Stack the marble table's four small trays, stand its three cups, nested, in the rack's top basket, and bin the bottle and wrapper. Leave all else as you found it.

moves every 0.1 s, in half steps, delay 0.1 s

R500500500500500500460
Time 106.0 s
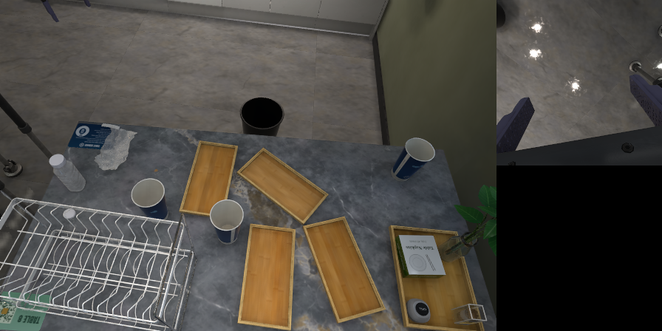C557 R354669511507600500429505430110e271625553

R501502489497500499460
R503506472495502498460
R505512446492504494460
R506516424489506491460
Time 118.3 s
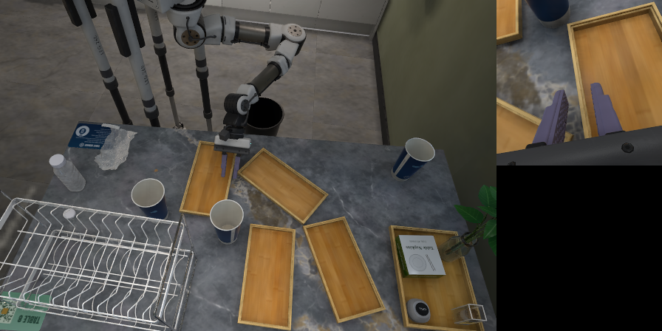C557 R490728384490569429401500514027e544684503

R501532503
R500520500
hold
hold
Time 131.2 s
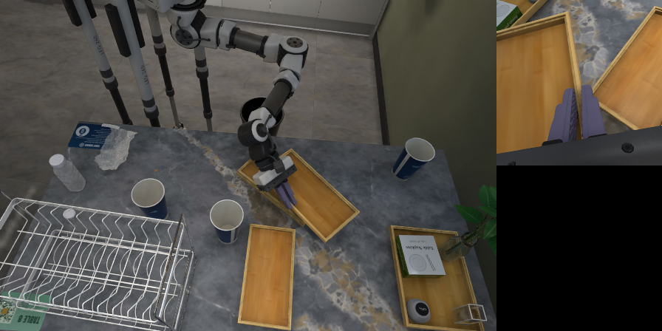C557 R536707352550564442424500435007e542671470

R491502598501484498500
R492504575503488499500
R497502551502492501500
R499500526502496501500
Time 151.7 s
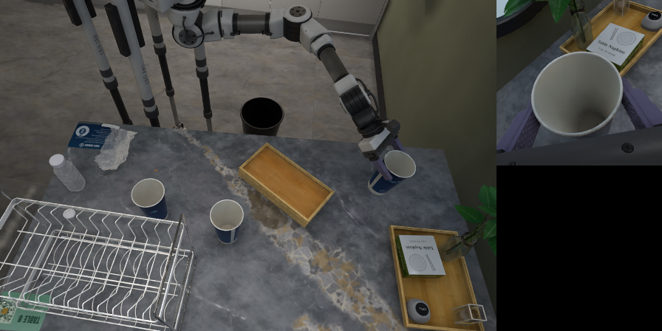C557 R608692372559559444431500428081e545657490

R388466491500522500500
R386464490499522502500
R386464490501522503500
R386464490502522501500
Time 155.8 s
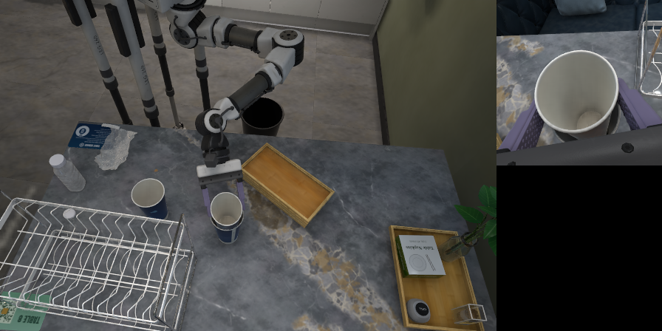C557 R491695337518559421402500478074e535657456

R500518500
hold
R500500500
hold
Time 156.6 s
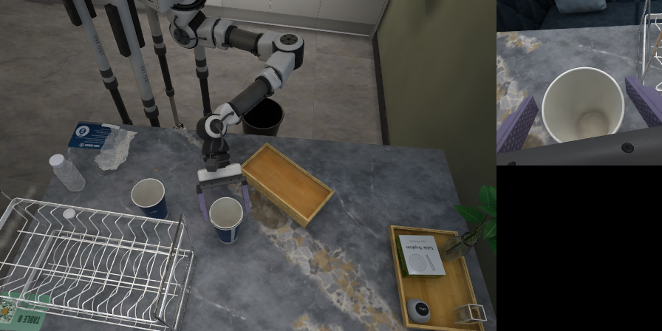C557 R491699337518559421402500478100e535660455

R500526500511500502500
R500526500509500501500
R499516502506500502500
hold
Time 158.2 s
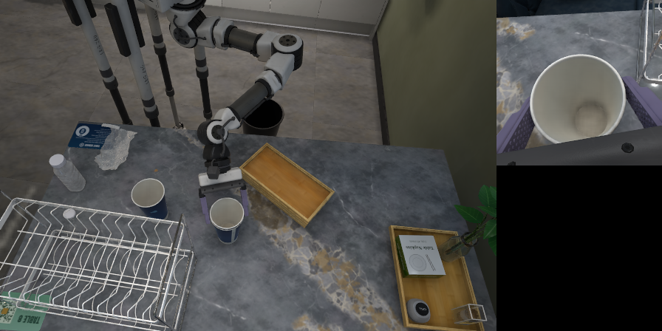C557 R491704338517564425402500478093e535660454

R500500500500500500497
hold
hold
R500494500500500500496
R498480499500500500509
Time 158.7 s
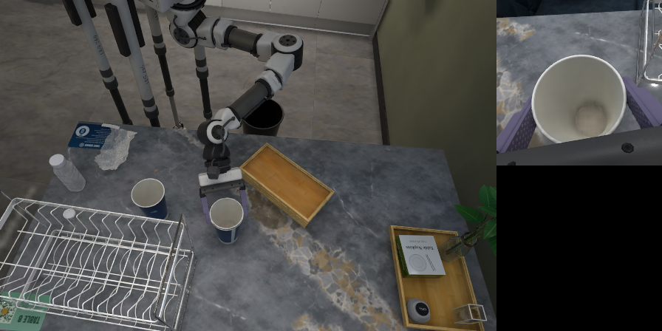C557 R491704338517564425402500478089e535659454

R494460501500502500500
R482442505500504500500
R469428510500506500500
R449418514500510500500
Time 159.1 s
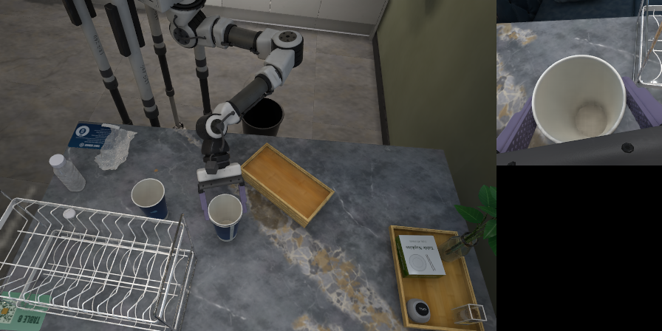C557 R490697338516564425402500479089e534656454

R437416517500514500500
R430416520500514500500e485450497
R428418521500514500500e482450495
R424422523500516500500e480454494
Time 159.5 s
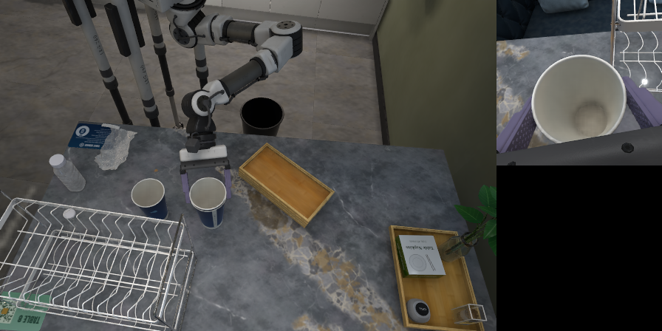C557 R478680341510564424401500487089e532647454

R420428525500516500500
R415432524500516500500
R410440525500516500500e480494469
R405454529500518500500e478508461
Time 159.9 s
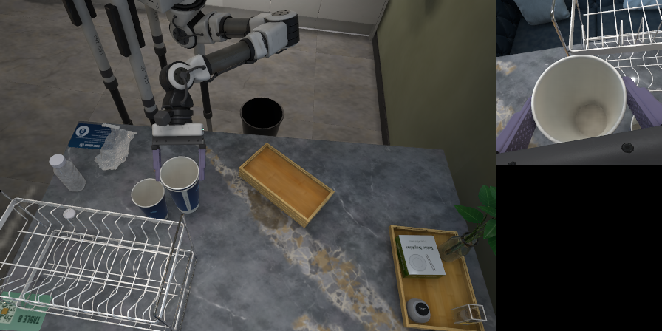C557 R462665346502564424400500498090e527638452

R405472529500518500500
R411490527500516500500
R426504522500512500500
R447512517500508500500
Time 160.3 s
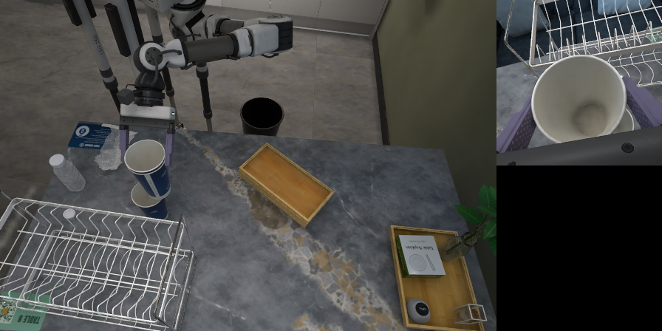C557 R443658352493564424401501510090e522638445

R466512511
R484506506501502503500
hold
hold
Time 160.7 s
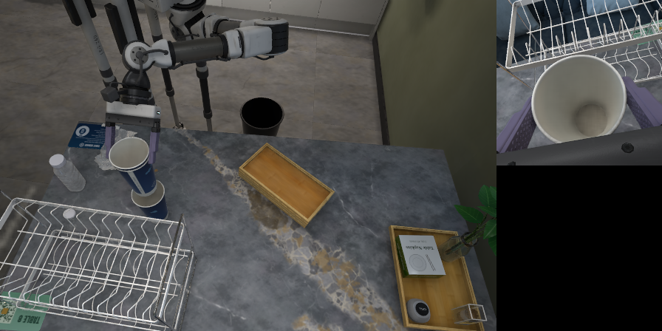C557 R435661355490564424401500514090e520637442

hold
R502516501
R502534504
R502558504
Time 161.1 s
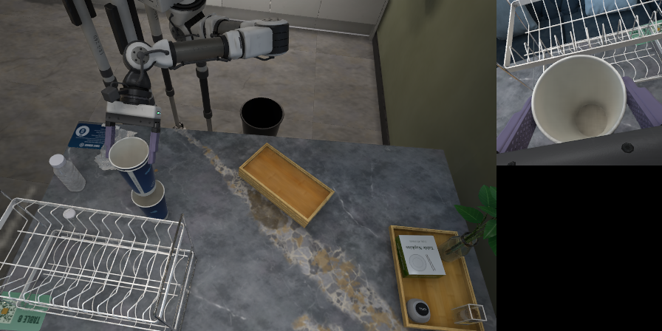C557 R435661355489564424401499514090e520638442

R503574502
R502592501501500498500
R502600501
R500592500
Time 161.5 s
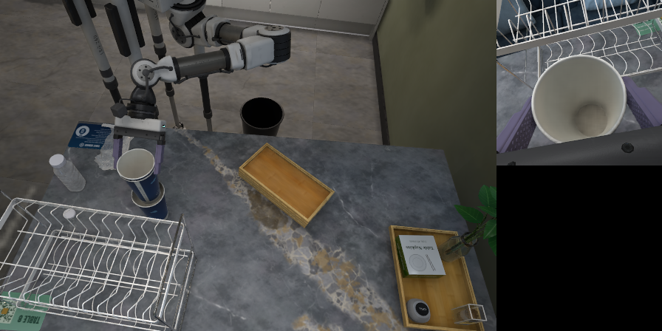C557 R436676356489565424401500514090e522644441

R500578500
R500560500
R499546502
R499536502
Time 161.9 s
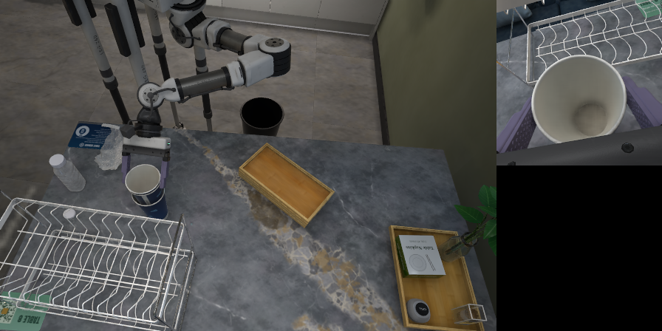C557 R435692355489565424401500514090e523653439

R500528500500500500511
R500518500
hold
hold
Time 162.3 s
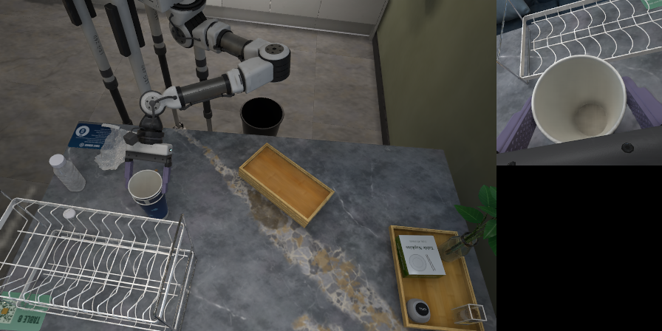C557 R435698356489565425401500514090e523656438

R500502500
R500512500
R500522500
R500528500
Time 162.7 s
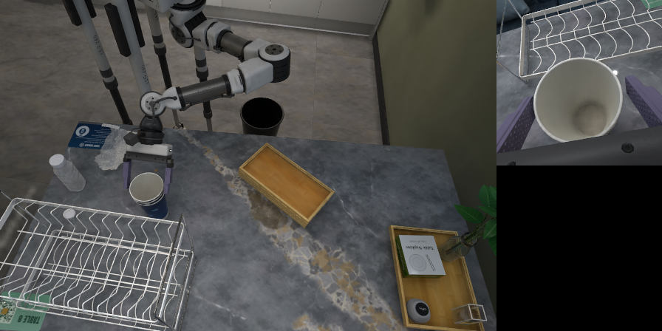C557 R435699356489565424401500514101e523657438

R500526500
R500516500
hold
hold
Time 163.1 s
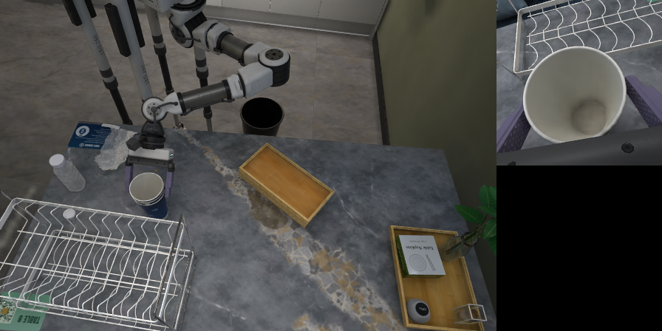C557 R435704356489565424401500514101e524660438

hold
R500500500500500500497
hold
R500500500500500500496
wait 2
R500500500500500500497
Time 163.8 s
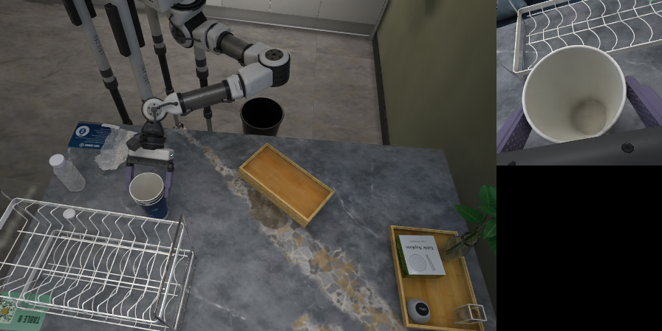C557 R435704356489565424401500514097e524660438

hold
R500500500500500500497
hold
R500500500500500500497
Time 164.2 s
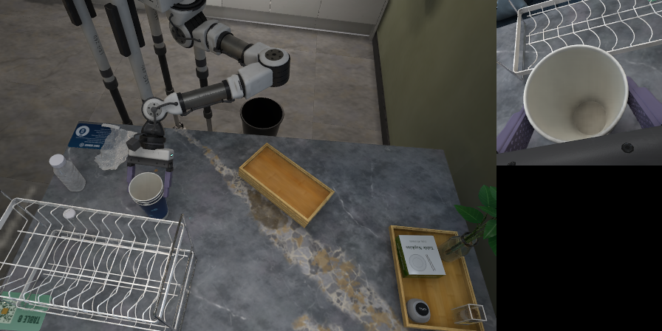C557 R435704356489565424401500514090e524660438

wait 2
R500490500498500499496
R500472500498500499509e498474503
R501446498500500500500
R501422496
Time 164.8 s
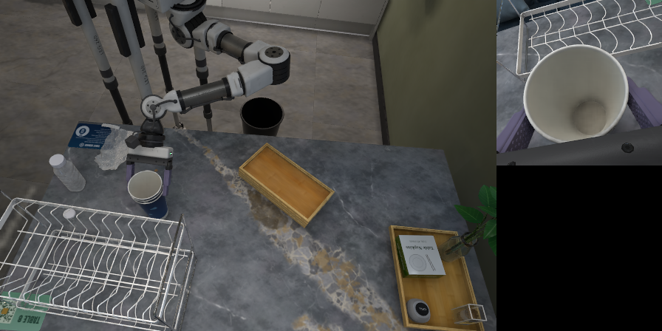C557 R435700356490564424401500514090e523658438

R500400493
R498388489
R497382486
R499382484
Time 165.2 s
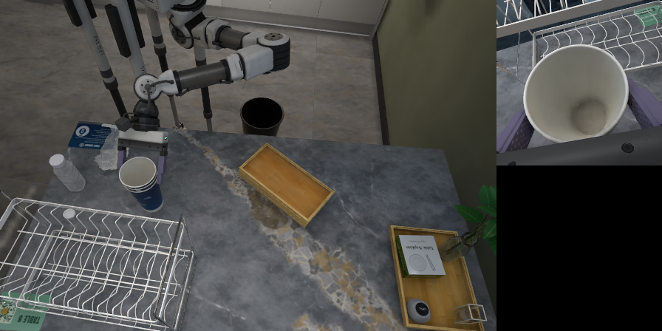C557 R435680354489565424401500514090e522648440

R499382480
R501382477
R500384471e474476482
R501386467e468484473
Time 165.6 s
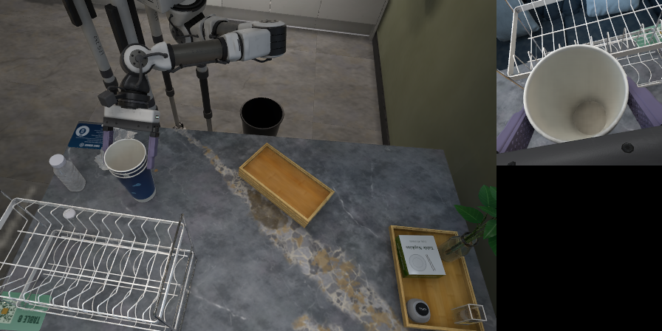C557 R436656350490565425401500514090e518638440

R500392454e458492462
R502398441e448488459
R499416424e438488455
R495438405
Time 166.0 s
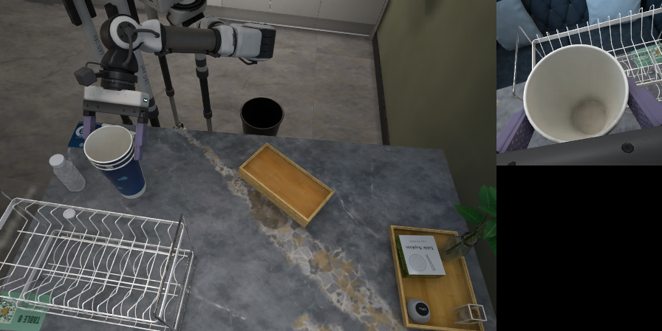C557 R436635340489565425401500514090e510635433

R490462391497498501500
R486484386
R485500388
R484510397
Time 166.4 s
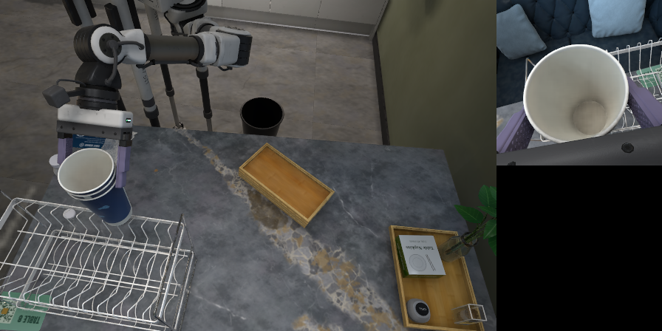C557 R433628318490565425401500514090e494632423

R486514415
R489514439
R494508462
R497504483498498499500
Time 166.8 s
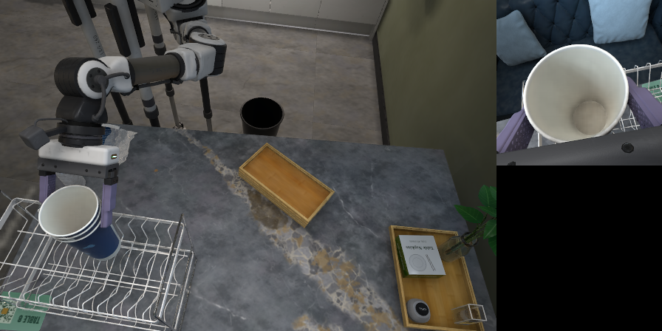C557 R430630302490565425401500513090e478634416

hold
hold
hold
R503516499
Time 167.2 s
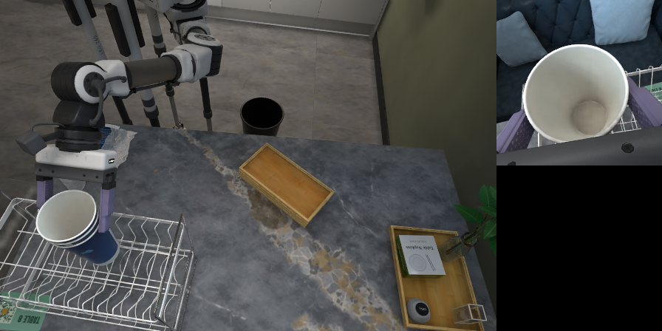C557 R430631301491565424401500513090e475634416

R504534501
R506556499
R504566501
R504566501
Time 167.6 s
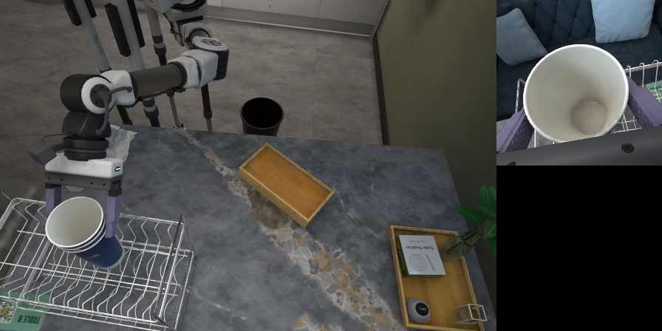C557 R431639301491564424401501512090e479637415

R504556501
R502542501
R502530501
R502522501
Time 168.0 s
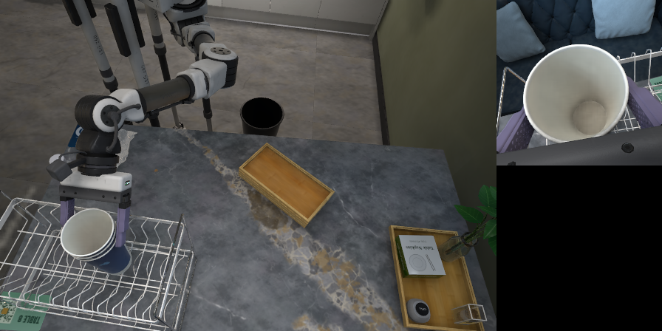C557 R432649301491564424401500513090e485643415

R500518500500500500520
R500512500
hold
hold
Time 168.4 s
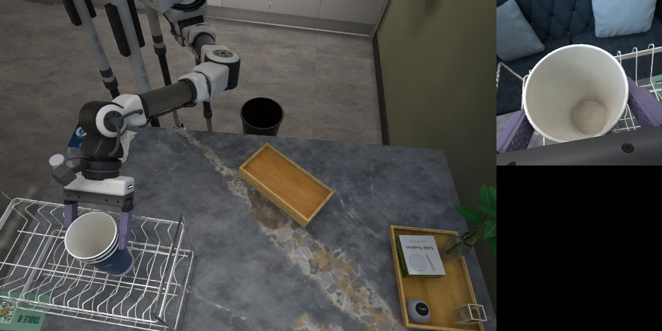C557 R432652301491564424401500513090e487644415

hold
hold
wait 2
R500488510
R503474524
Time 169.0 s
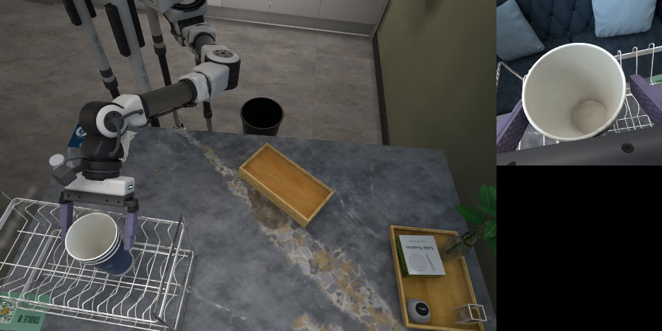C557 R432652301491565424401500513110e487644415

R506458541
R510452556502500501497
R515454571e544480528
R521466582504500501500
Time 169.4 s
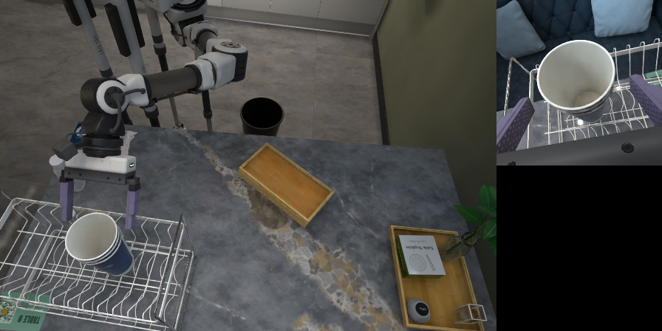C557 R433644311490565424401500513110e491641419

R525500590508500498496
R525534590511502498500
R517570575514502497497
R506594555516502499500
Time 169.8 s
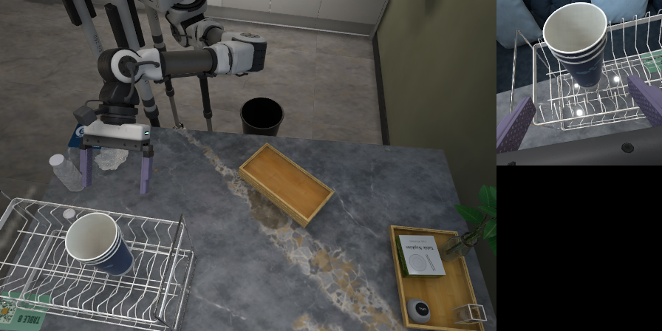C557 R438645328491568427401500513103e504639426

R492610536513500499497
R487612523513500499500
R482612512511500498497
R481608506510502500500e499550484
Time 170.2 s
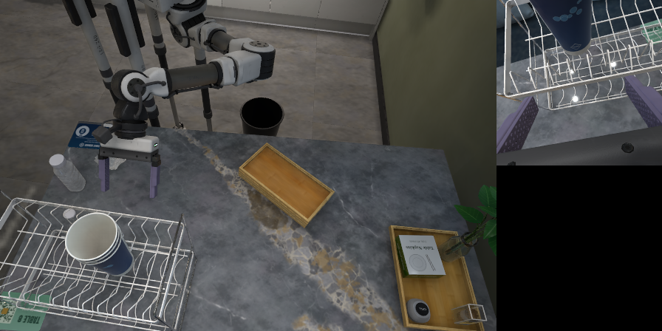C557 R437667335491574434401500513097e510647428

R481600504508502498497e497548486
R483586500507500500500e493542485
R487564501506500499497
R492544502
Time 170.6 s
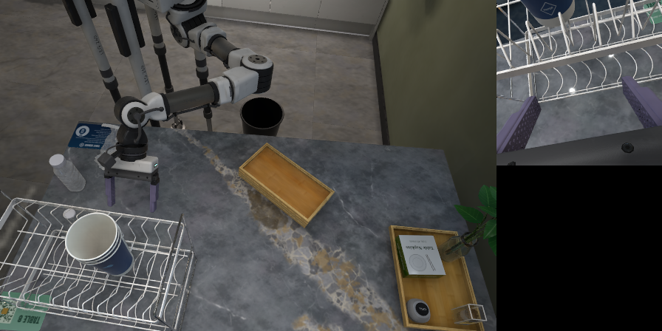C557 R433686336491578438401500514091e510656425

R496522502503500499497
hold
R498500499500500500497
hold
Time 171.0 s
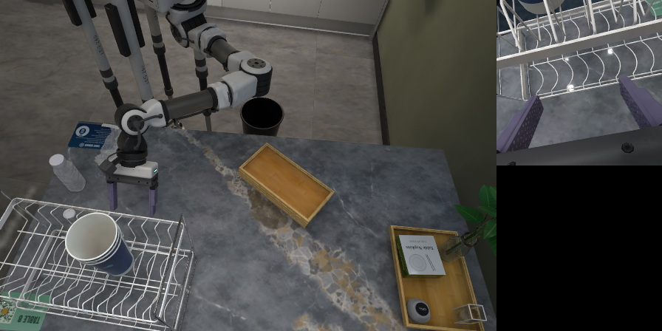C557 R432690336491579439401500514085e509658425

R500500500500500500497
hold
R500498500500500500497 B495500500
B486500500
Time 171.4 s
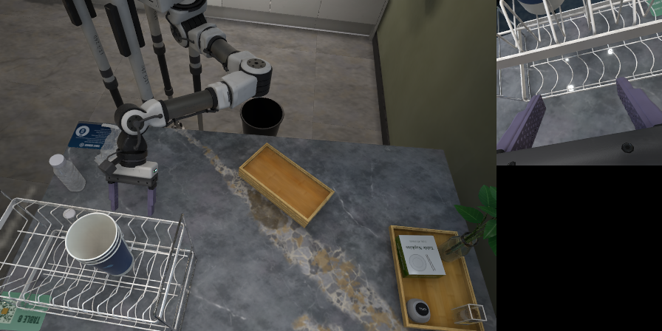C557 R432690336491579439401500514079e509658425

R500498500500500500497 B474499500
B463499500
R499500502500500500497 B452499501
B444499501
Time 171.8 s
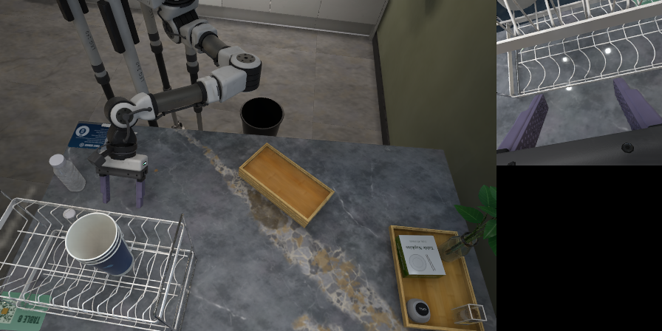C557 R423690342491579439401500514073e502658430

R499498502500500500497 B437498501
B432498500
R498500499500500500497 B429499500
B429499500
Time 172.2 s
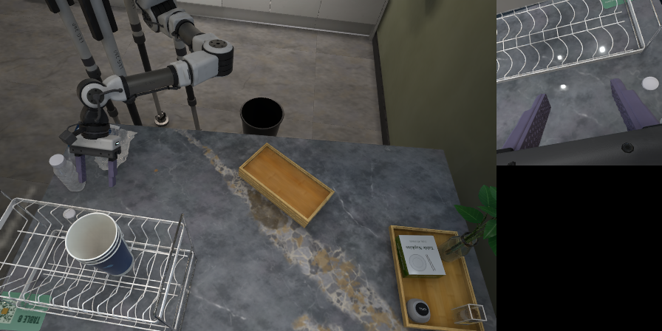C557 R402690358491579439401500514067e482658445

B431499501
B435498501
B440498500
B447499500
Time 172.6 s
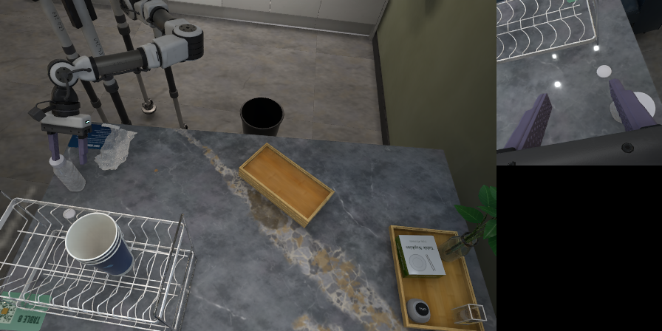C557 R380690374491579439401500514067e459658461

B456499500
R503500499 B467500500
B479500500
B491500500
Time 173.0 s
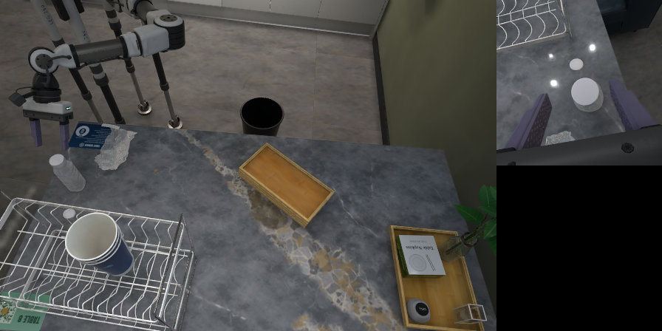C557 R366690384491579439401500514067e444658473

R503502499500500500500
hold
hold
hold
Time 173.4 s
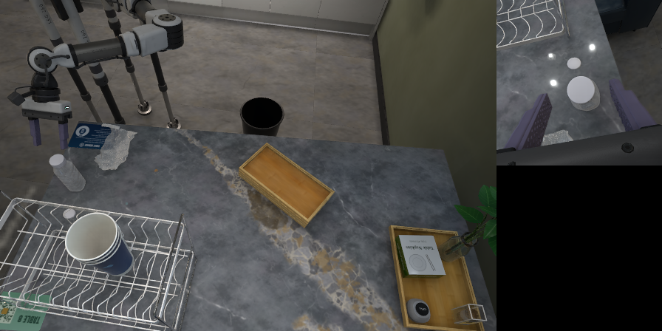C557 R366690385491579439401500514067e442658474

hold
hold
R501512496
R501526491
R500540486
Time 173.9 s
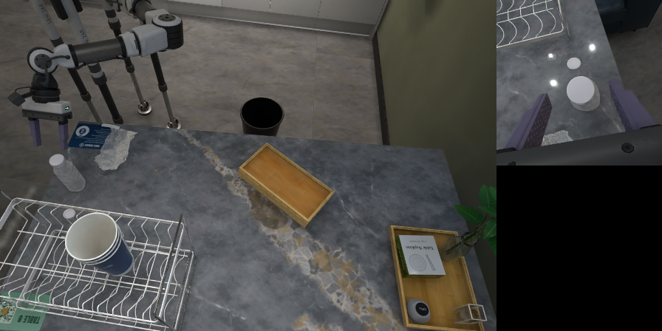C557 R366691385492579439401500514067e442659474

R500546486
R499548484
R500546483500502500482
R500540486
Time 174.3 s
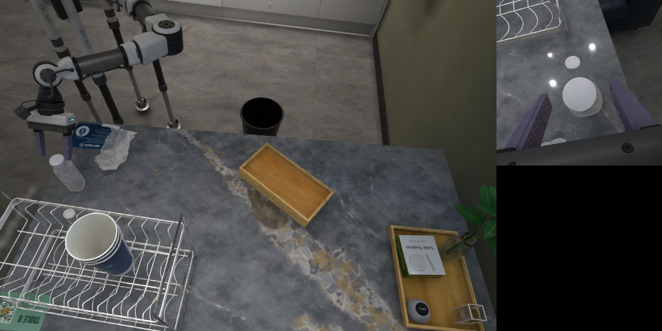C557 R365700381491579439401500514067e441663473

R501530488
R499516494
hold
hold
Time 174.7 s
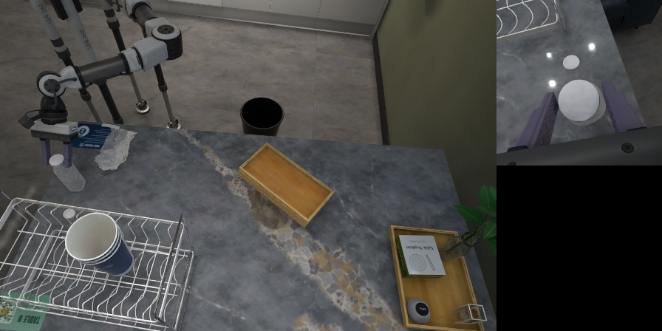C557 R366706379491579439401500515049e441667472

R500500500
hold
hold
R500500500500500500497
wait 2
R500500500500500500497
hold
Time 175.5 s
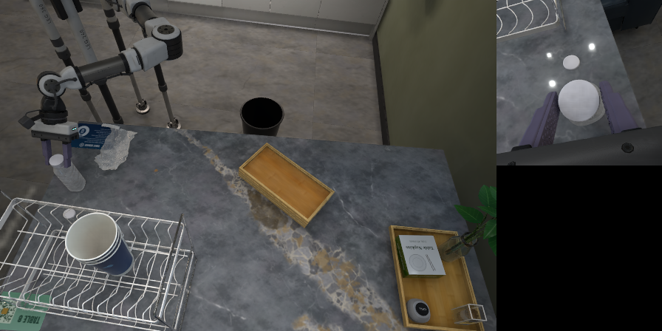C557 R366706379491579439401500515046e441667472

R500500500500500500497
hold
R500500500500500500497
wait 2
R500490500
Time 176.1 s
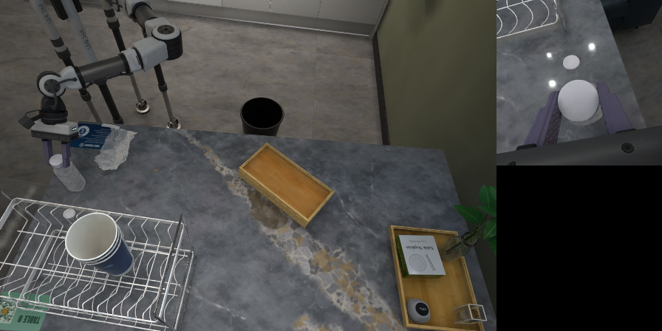C557 R366706379491579439401500515039e441667472

R502474501500498500500
R510452502500496500500
R527434504500494500500
R549422507500488500500
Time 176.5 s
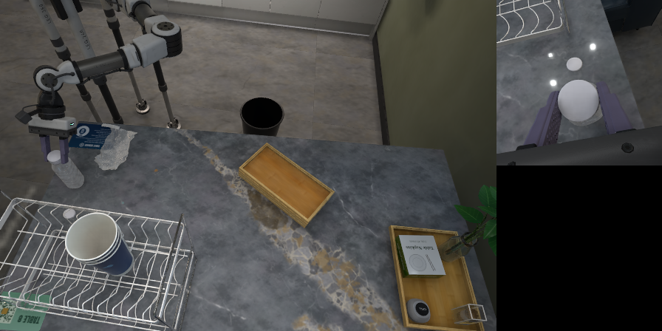C557 R367699380492579439401500513039e441664472

R572424511500482500500
R588428517500478500500
R598436524500476500500
R600446535500474500500
